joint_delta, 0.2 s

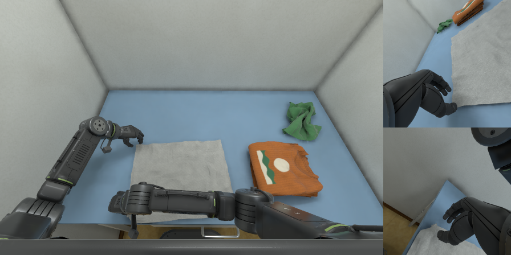R joints 26 -4 -86 89 21 -58 7, 231 233 847, 0 0 -100, 14 99 0, 24, tips 12 21 104, 17 58 105, 4 58 105, -11 58 102, -23 60 92. L joints 16 32 -16 81 65 -67 -58, 501 248 847, 0 0 -100, -50 87 0, 24, tips 13 -21 104, 18 -58 105, 4 -57 105, -11 -58 102, -23 -60 92. Torso joints 839. Base. Head 0 54. Camera 125 2 1499, 58 0 -82, 0 -100 0

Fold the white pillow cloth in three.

R495500497483497517496499t500500500i500500500r500500500l500500500 L500493497483499511487501t500500500m500501500r500500501 B500500500
